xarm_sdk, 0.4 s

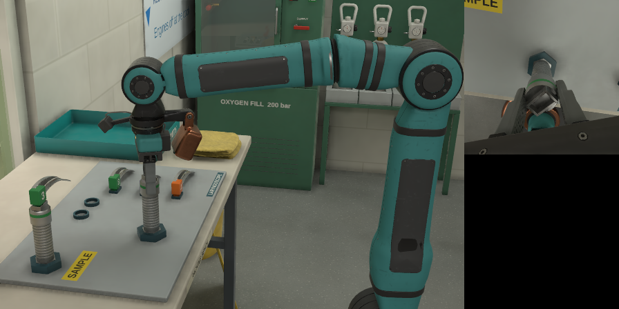R 569 122 136, 0 0 -100, 45 -89 -1, 39. Camera 95 1266 701, 23 -90 -38, -97 -25 1
arm.set_servo_cartesian([569.0, 121.9, 135.9, -179.7, 0.1, 27.0])
arm.set_gripper_position(300)

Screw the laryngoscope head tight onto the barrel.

arm.set_servo_cartesian([568.8, 122.7, 134.7, -179.7, 0.1, 26.9])
arm.set_gripper_position(416)
